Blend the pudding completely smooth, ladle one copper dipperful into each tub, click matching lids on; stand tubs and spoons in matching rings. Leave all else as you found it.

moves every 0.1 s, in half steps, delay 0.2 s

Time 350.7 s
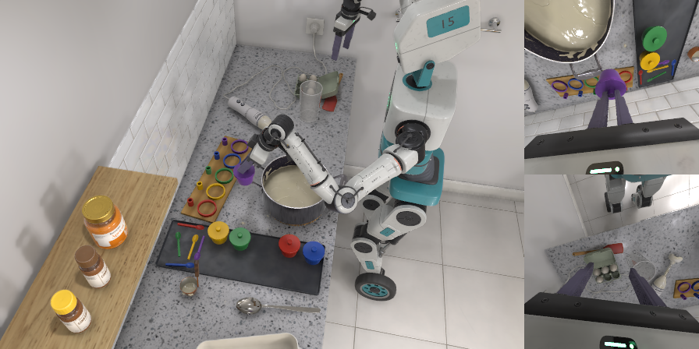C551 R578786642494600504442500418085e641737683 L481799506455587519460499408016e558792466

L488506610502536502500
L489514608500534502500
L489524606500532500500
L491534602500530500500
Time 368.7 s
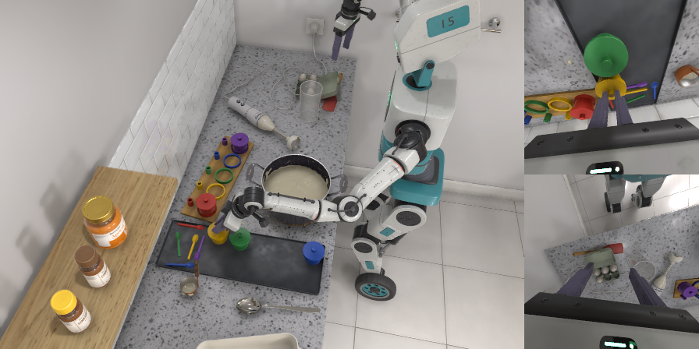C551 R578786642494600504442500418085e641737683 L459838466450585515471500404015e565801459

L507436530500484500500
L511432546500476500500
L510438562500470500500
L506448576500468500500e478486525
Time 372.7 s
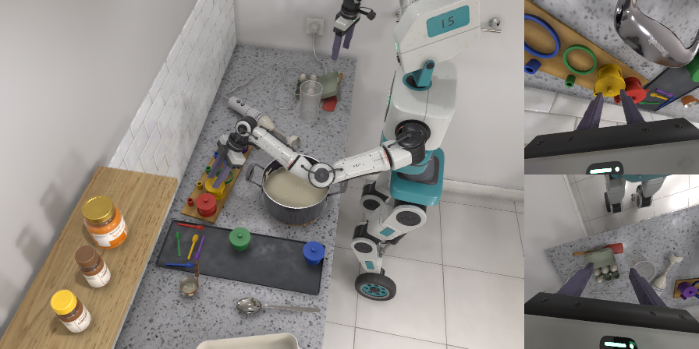C551 R578786642494600504442500418085e641737683 L454832512452585479540500409040e548800492

L539476425502520498500e531500410
L544488414502522498500
L547496410502522498500
L547502408500522500500
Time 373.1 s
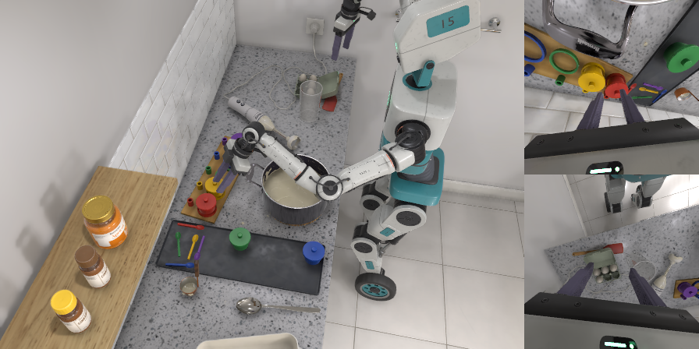C551 R578786642494600504442499418085e641737683 L462826497450586487527501404040e555800474

L545504408500522502500
L546506406500520502500
L543506408500520502500
L540508413497518504500
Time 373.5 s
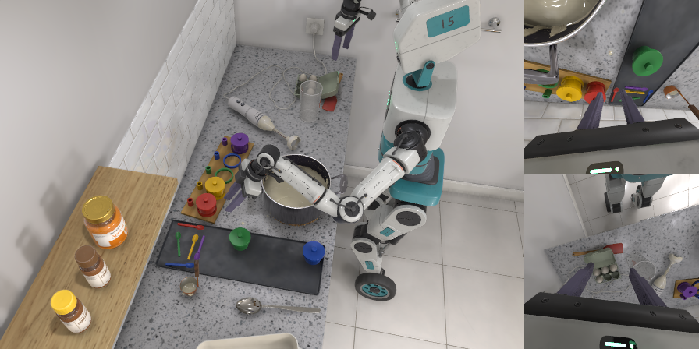C551 R578786642494600504442499418085e641737683 L472827477447585496511502401040e570801454

L535508423497516506500
L523506445497510504500
L513502468500506502500
L507502485
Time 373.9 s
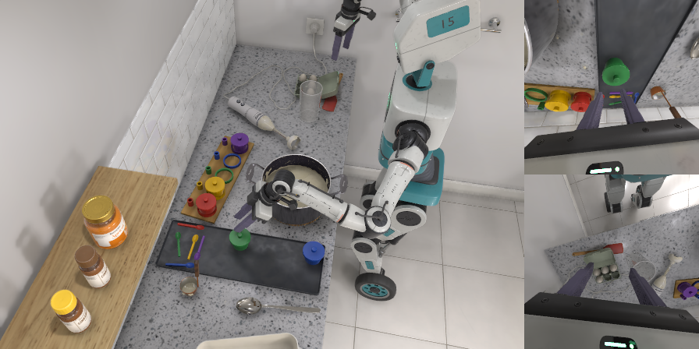C551 R578786642494600504442499418085e641737683 L479828460444583500499500400040e586794441

hold
hold
hold
hold
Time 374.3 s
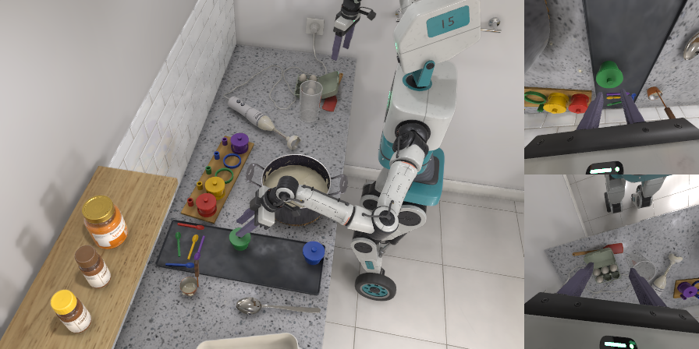C551 R578786642494600504442500418085e641737683 L480828458444583501498500400040e588792440

L496514501
L494530501
L494542501
L494544499
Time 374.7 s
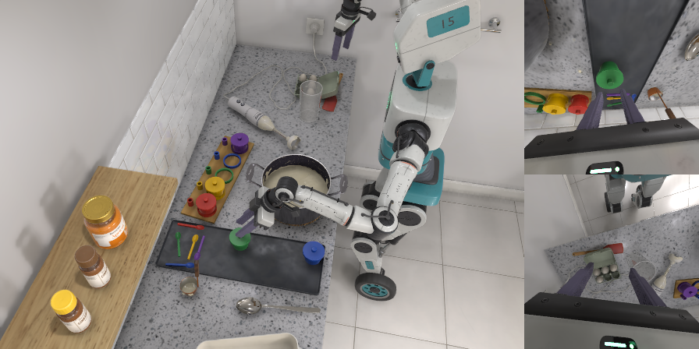C551 R578786642494600504442500418085e641737683 L479831459444583501498500400040e588793440

L494534499
L496520499
L500508500
L500502500
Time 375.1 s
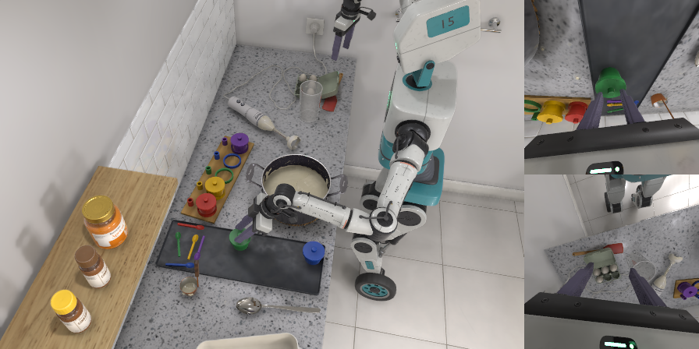C551 R578786642494600504442500418085e641737683 L478839459444583501498500400040e588794440

L500500500
L500500500500500500460
hold
hold
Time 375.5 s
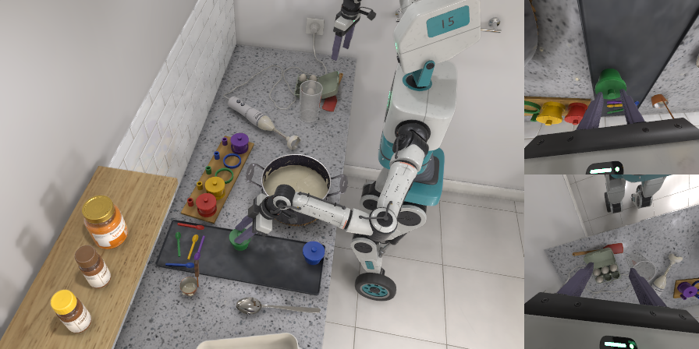C551 R578786642494600504442500418085e641737683 L478839459444583501498500400040e588794440

hold
hold
hold
hold
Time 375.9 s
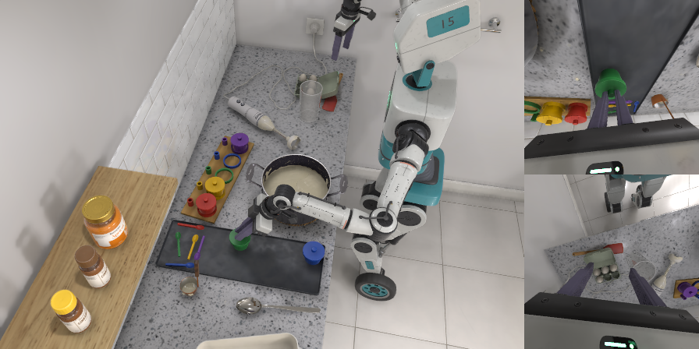C551 R578786642494600504442500418085e641737683 L478839459444583501498500400015e588794440

hold
L500488502500502500500
L496472510500504500500
L488454526500510500500
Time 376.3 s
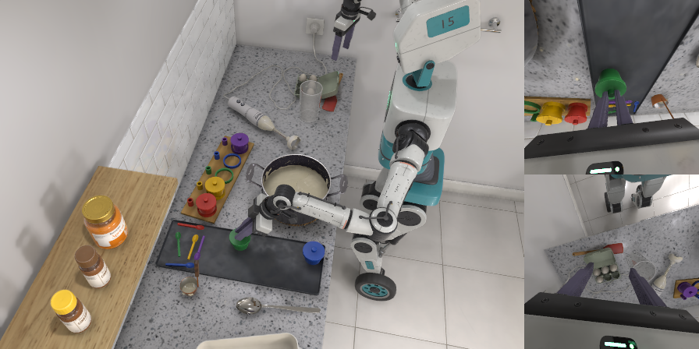C551 R578786642494600504442500418085e641737683 L478838459444583502498500400015e588794440

L480446547500518500500
L473446568500528500500
L466450584500534502500
L465456590500536502500
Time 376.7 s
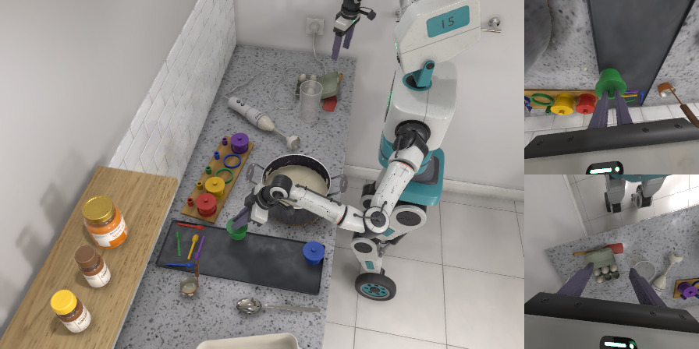C551 R578786642494600504442500418085e641737683 L474828468445583509484500401015e580798446

L469460592500536500500
L470462594500536500500
L470466596500536502500
L472470597500536502500
